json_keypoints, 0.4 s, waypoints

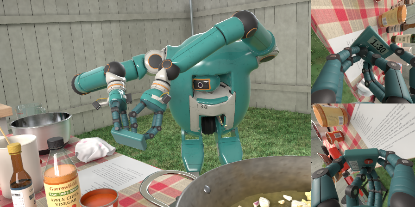R 565 -329 128, 67 11 -74, -74 1 -67, 74, tips 0 -49 145, 12 42 147, -12 42 147. L 558 -272 121, 50 -44 -75, 28 -73 62, 14, tips 0 17 145, 12 -16 147, -12 -13 146. Camera 1466 -148 401, -98 -7 -20, -6 99 -9
{"right": {"points": [484.6, -342.6, 216.1, 599.4, -329.6, 159.2, 529.8, -328.5, 96.3], "thumb": [0.0, -49.0, 145.2], "index": [11.5, 41.9, 146.5], "middle": [-11.5, 41.9, 146.7]}, "left": {"points": [497.9, -219.5, 210.8, 562.6, -284.5, 131.6, 553.0, -259.4, 110.5], "thumb": [0.0, 17.0, 145.2], "index": [11.5, -15.7, 146.7], "middle": [-11.5, -13.0, 146.4]}}

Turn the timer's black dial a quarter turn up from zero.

{"right": {"points": [483.6, -342.8, 215.8, 593.0, -329.3, 154.1, 534.5, -328.6, 101.1], "thumb": [0.0, -20.1, 141.2], "index": [11.5, 19.5, 143.4], "middle": [-11.5, 19.6, 143.4]}, "left": {"points": [498.0, -219.3, 211.4, 563.8, -287.0, 134.5, 552.1, -256.6, 108.9], "thumb": [0.0, 21.4, 145.6], "index": [11.5, -20.1, 147.2], "middle": [-11.5, -17.3, 146.8]}}
